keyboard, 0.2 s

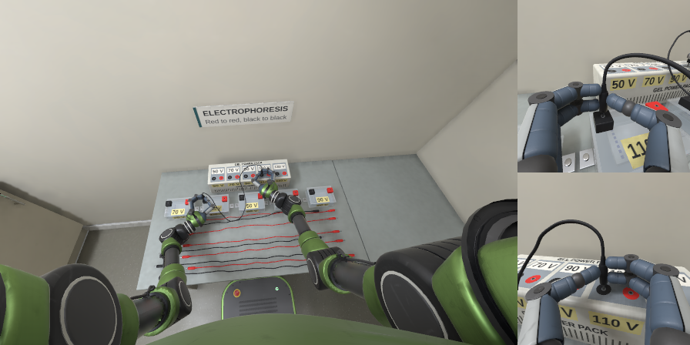R 14 817 547, -30 -2 96, 95 -7 29, 7, tips 0 -13 128, 12 11 130, -12 11 130. L -266 855 423, 17 -1 99, 98 8 -17, 6, tips 0 12 127, 12 -11 131, -12 -12 130. Base. Camera 1775, 0 84 55, 100 0 0

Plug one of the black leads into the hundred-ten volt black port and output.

R> f3 s1 x7 thumb 0 6 -4 index 0 -5 -3 middle 0 -5 -3 L> f4 x6 thumb 0 -6 -3 index 0 6 -2 middle 0 5 -2
